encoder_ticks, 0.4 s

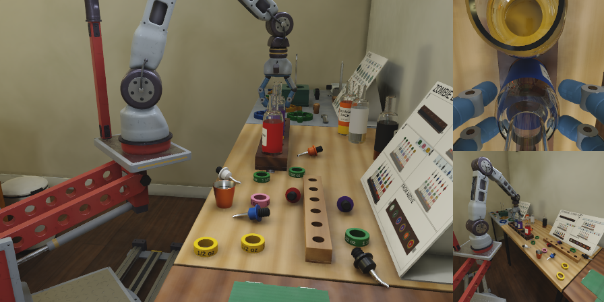R joints 26 13 119 1 48 -162, 707 -192 141, 1 1 -100, -71 71 0, 53, tips 18 -35 146, 18 34 146, -18 34 146, -18 -35 146. Torso joints 328. Base. Camera -188 -1155 400, 55 77 -31, 81 -58 -1
2345,2194,3401,2060,2591,206,53,18,-35,146,18,34,146,-18,34,146,-18,-35,146,328,0,0,2048

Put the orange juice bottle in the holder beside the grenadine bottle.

2340,2147,3332,2058,2706,239,59,18,-38,146,18,38,146,-18,38,146,-18,-38,146,328,0,0,2048
